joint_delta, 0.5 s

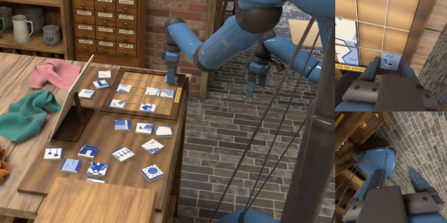R joints 6 -35 140 0 -106 -6, 220 -231 61, 0 0 -100, 0 -100 0, 94. L joints -36 39 54 0 -92 63, 545 -121 47, 0 0 -100, 45 -89 0, 66. Torso joints 741. Base. Camera -351 1268 983, 45 -69 -56, -82 -57 5

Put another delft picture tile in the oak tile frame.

R498499501500500502500 L511446627500428503500 B500500500
